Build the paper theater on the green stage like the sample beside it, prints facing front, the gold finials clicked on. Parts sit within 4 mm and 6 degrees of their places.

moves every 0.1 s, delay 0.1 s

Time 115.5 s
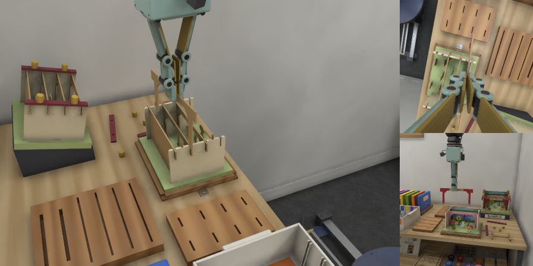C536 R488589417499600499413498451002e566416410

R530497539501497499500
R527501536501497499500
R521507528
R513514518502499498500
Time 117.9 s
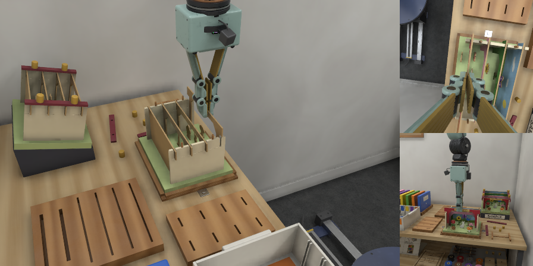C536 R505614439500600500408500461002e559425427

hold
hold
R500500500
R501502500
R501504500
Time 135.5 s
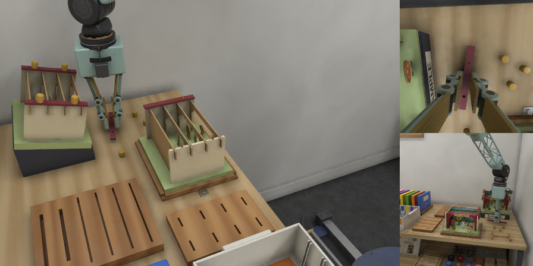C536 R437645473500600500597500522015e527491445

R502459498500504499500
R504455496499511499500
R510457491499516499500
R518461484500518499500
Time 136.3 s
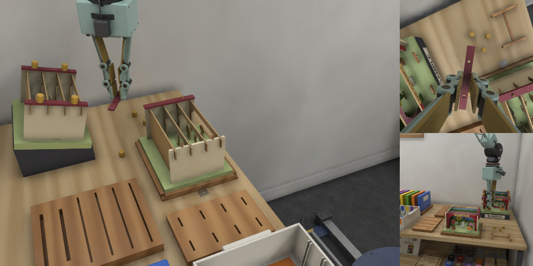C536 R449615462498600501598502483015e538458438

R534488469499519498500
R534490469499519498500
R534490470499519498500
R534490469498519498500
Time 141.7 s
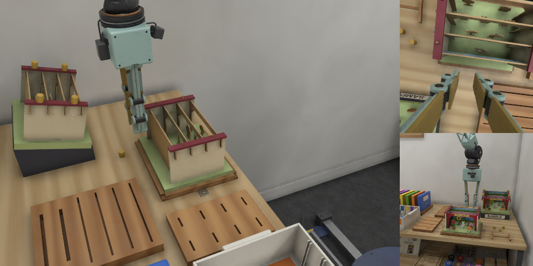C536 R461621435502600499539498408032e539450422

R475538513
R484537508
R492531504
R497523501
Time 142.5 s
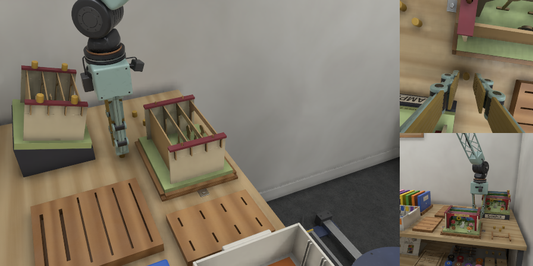C536 R449642441500600500539499408032e529473427

R501507500
R501513500
R500515500
R500511500
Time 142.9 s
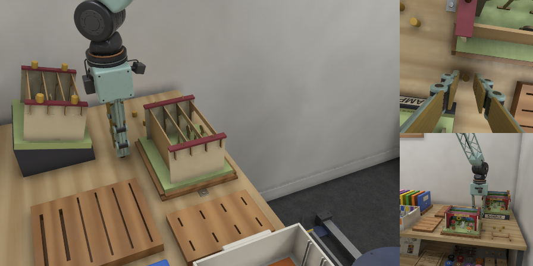C536 R449645441500600500539500408032e528474427

R500505500
hold
hold
R500500500501500500468
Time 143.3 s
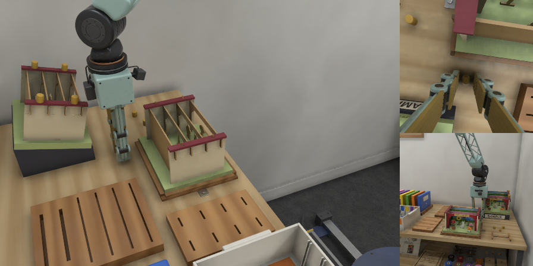C536 R449648441500600500539500408032e527476427

hold
hold
hold
hold
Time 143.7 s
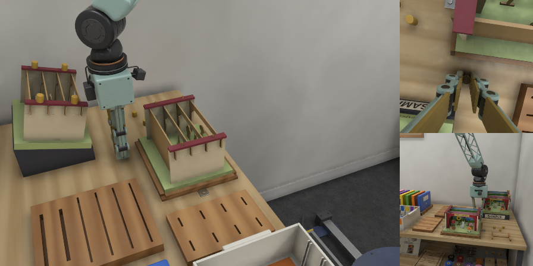C536 R449648441500600501539500408015e527476426

hold
R500496500
R500490500
R500481500
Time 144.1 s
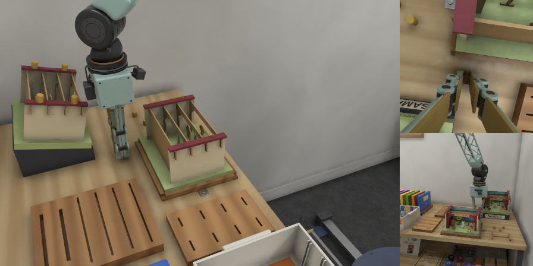C536 R449647441500600501539501408015e528476426

R500473500
R501465501
R501458501
R504454503
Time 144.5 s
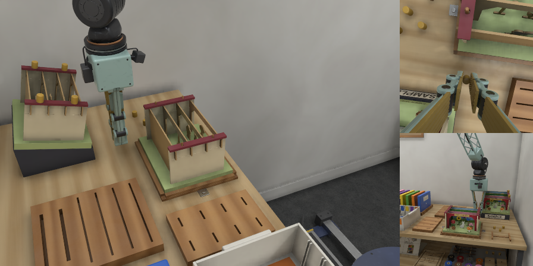C536 R449634441499600501539501408015e531467426

R510455506
R517460510
R523466514
R528474517
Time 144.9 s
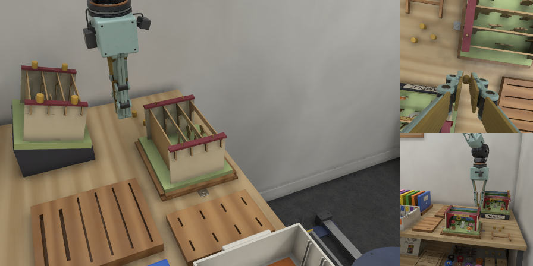C536 R455615444499600501539501408015e539452426

R531482518
R529490517
R523499514
R515507509
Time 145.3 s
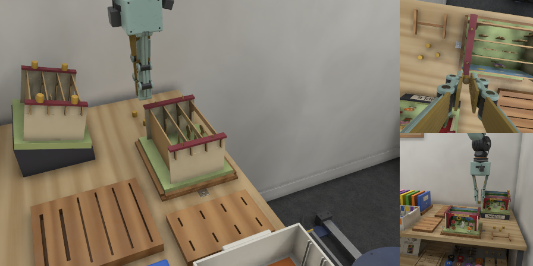C536 R467608452498600500539501408015e548440431

R507511504
R502509501
R500505500
hold
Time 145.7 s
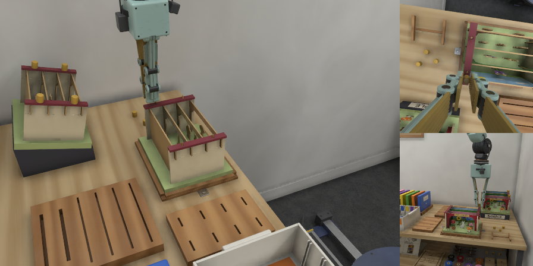C536 R470611453500600500539500408015e548441433

hold
hold
R502500501
R504501502
R505501503
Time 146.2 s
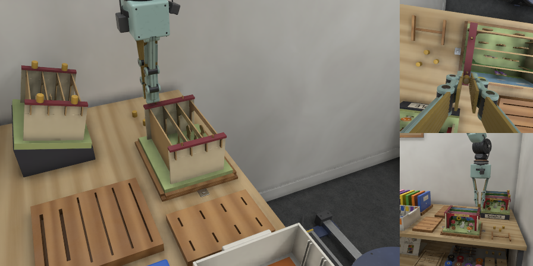C536 R470612454500600501539501408015e548441433

R505501502
R504500501
R502501501
R501503500
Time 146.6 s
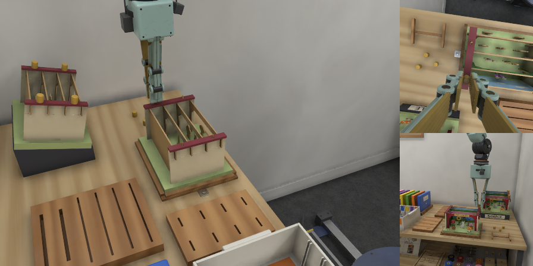C536 R472612454500600500539501408015e549440434

R500505500
R500506500
R500506500
R500507500
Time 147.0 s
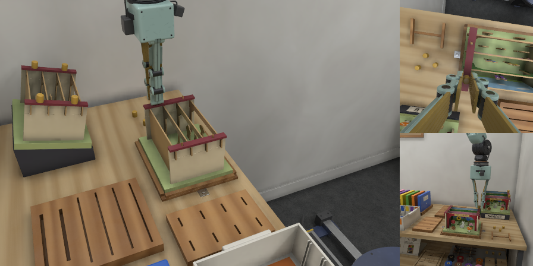C536 R473614455500600501539500408015e548441434

R500508500
R500509500
hold
hold
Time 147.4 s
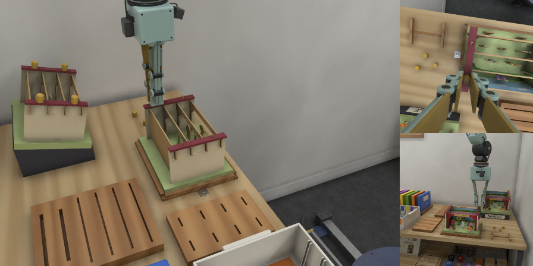C536 R472615455500600501539501408015e547442434

hold
R500502500
R500500500499500500510
R500500500499500500507
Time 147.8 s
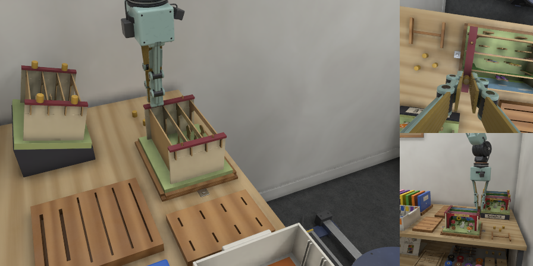C536 R472615455500600501539501408015e547442434

hold
hold
R500498500
R500488500
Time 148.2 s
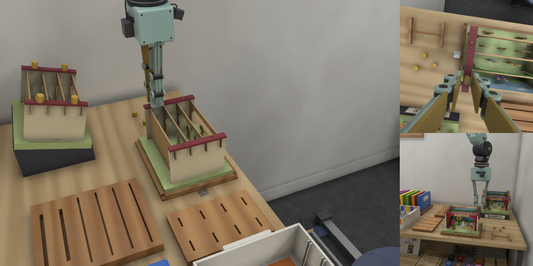C536 R472615455500600500539500408022e547442435

R500478501500499500510
R497477507500496500500
R492486515500493500500
R487501526500489499500
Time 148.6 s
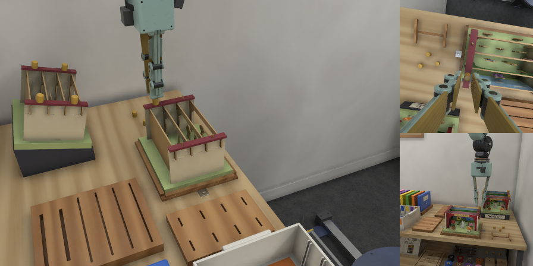C536 R472608456499600500542500409023e550438434

R483512534500486500500
R482523537500484500500
R483531535500483501500
R486541528501483501500
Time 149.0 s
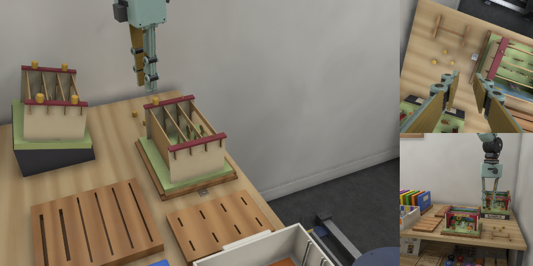C536 R465612469501600499559499419032e547447442

R491548519501483501500
R495548510501486502500
R498545505501490502500
R500536502502494502500
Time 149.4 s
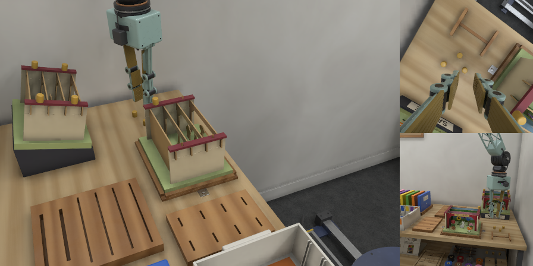C536 R461630478502600499577498436032e539464450

R500526500
R500512499
hold
R500500500
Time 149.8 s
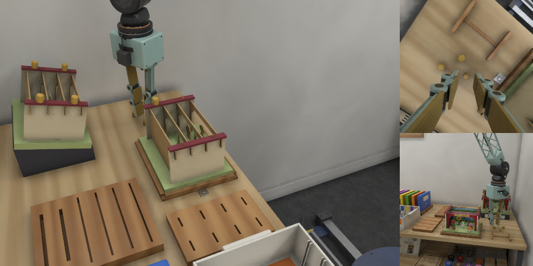C536 R461642478501600500580499440032e536471451

hold
R501502500
R501507500
R500512500
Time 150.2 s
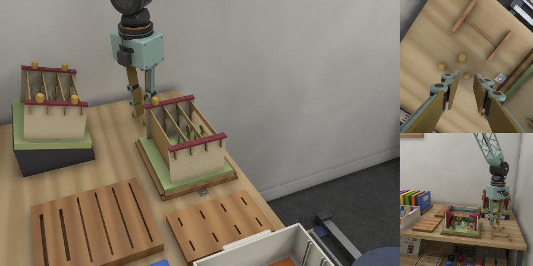C536 R461642478500600500580500440032e536471451

R500514500
R500511500
R500506501
hold
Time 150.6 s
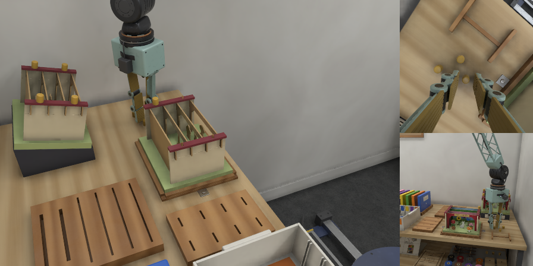C536 R461647478500600500580500440032e535475451

hold
R500500500500500500468
hold
hold
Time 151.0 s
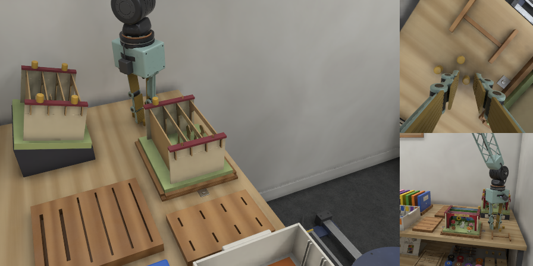C536 R461648478500600500580500440032e535475451

hold
hold
hold
R500498499
